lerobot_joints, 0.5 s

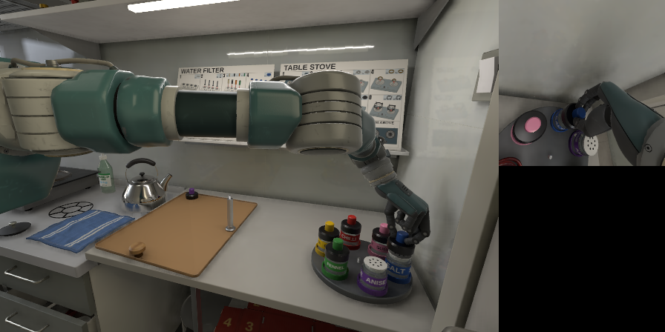R joints 92 75 -112 61 64 -82 109, 429 -694 990, 0 0 -100, -43 -90 0, 16, tips 15 31 124, 23 62 125, 6 60 125, -10 42 56, -22 42 51. Torso joints 786. Base. Camera -174 -502 1303, 92 29 -27, 31 -95 0
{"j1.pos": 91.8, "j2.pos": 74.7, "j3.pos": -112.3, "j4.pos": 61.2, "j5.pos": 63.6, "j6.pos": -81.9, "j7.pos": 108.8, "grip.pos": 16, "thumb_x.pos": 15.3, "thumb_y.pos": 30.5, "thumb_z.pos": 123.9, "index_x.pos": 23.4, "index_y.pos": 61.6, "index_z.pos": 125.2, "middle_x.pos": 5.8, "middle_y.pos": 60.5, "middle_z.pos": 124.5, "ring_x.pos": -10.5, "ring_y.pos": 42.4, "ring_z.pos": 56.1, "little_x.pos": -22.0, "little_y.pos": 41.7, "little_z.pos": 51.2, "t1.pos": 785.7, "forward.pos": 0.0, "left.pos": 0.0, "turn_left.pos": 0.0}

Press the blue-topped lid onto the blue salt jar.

{"j1.pos": 89.4, "j2.pos": 74.0, "j3.pos": -112.4, "j4.pos": 60.2, "j5.pos": 64.3, "j6.pos": -79.8, "j7.pos": 109.8, "grip.pos": 1, "thumb_x.pos": 17.3, "thumb_y.pos": 50.6, "thumb_z.pos": 116.9, "index_x.pos": 21.7, "index_y.pos": 51.3, "index_z.pos": 121.8, "middle_x.pos": 5.6, "middle_y.pos": 51.3, "middle_z.pos": 120.4, "ring_x.pos": -10.2, "ring_y.pos": 42.4, "ring_z.pos": 56.1, "little_x.pos": -21.4, "little_y.pos": 41.2, "little_z.pos": 51.5, "t1.pos": 785.7, "forward.pos": 0.0, "left.pos": 0.0, "turn_left.pos": 0.0}
